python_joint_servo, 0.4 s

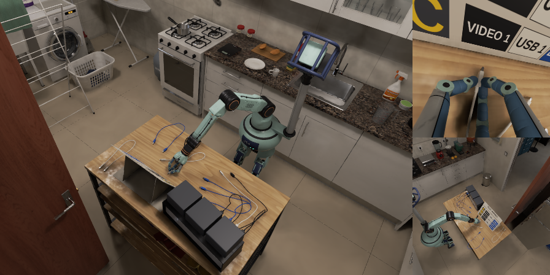R joints 20 48 90 -25 -6 116, 663 -241 16, 62 -21 -76, -32 -95 -1, 3, tips 0 -15 145, 6 3 146, -3 5 142. Torso joints 291. Base. Camera 1499 601 1574, -57 -40 -72, -62 78 6
arm.servo_j([0.341, 0.838, 1.564, -0.432, -0.097, 2.024])
arm.gripper.move(0.003)
arm.move_thumb(0.000, -0.015, 0.145)
arm.move_index(0.006, 0.003, 0.146)
arm.move_middle(-0.003, 0.005, 0.142)
torso.move(0.291)
base.move(0.000, 0.000, 0.000)

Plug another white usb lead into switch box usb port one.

arm.servo_j([0.345, 0.789, 1.579, -0.625, -0.076, 2.214])
arm.move_thumb(0.000, 0.000, 0.138)
arm.move_index(-0.015, -0.009, 0.131)
arm.move_middle(0.009, -0.006, 0.133)
